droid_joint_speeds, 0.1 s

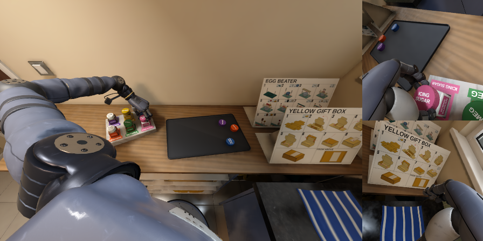R joints 58 105 -32 132 -86 73 -146, 379 -381 370, 0 0 -100, 100 0 0, 96, tips 15 -12 123, 21 106 124, 4 106 125, -13 107 122, -28 104 102. L joints 46 90 -69 87 131 -66 -97, 380 483 100, 0 0 -100, -21 98 0, 39, tips 15 -19 125, 25 -73 125, 6 -74 126, -10 -43 56, -22 -42 51. Torso joints 838. Base. Head 34 50. Camera 114 42 634, 53 35 -77, 55 -83 0

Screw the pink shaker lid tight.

[0.01, 0.02, -0.02, 0.00, 0.01, -0.02, -0.01, 0.00, 0.000, 0.000, 0.000, 0.000, 0.000, 0.000, 0.000, 0.000, 0.000, 0.000, 0.000, 0.000, 0.000, 0.000, 0.000, -0.10, 0.19, -0.06, 0.22, 0.16, 0.51, 0.39, 0.56, -0.001, 0.018, 0.002, 0.001, -0.016, 0.001, 0.000, -0.015, 0.001, 0.000, 0.000, 0.000, 0.000, 0.000, 0.000, 0.000, 0.000, 0.000, 0.00, 0.00, 0.00]
